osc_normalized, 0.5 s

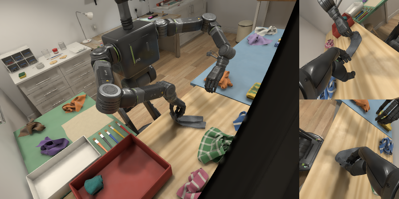R 334 -53 881, -8 -30 -95, 23 92 -31, 1, tips 17 41 123, 21 59 126, 4 56 125, -13 51 122, -27 52 109. L 403 215 933, -1 -8 -100, 1 100 -8, 40, tips 15 -20 124, 21 -74 125, 4 -76 125, -13 -77 122, -28 -79 109. Base. Camera 843 -561 1619, -63 44 -64, 68 72 -17

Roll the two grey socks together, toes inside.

[0.000, 0.000, 0.000, 0.000, 0.000, 0.000, 1.00, 0.000, 0.000, 0.000, 0.000, 0.000, 0.000, 0.000, 0.000, 0.000, 0.000, 0.000, 0.000, 0.000, 0.000, 0.000, 0.105, -0.412, -0.175, 0.011, -0.006, -0.463, 0.08, 0.000, 0.000, 0.000, 0.000, 0.000, 0.000, 0.000, 0.000, 0.000, 0.000, 0.000, 0.000, 0.000, 0.000, 0.000, 0.000, 0.000, 0.000]
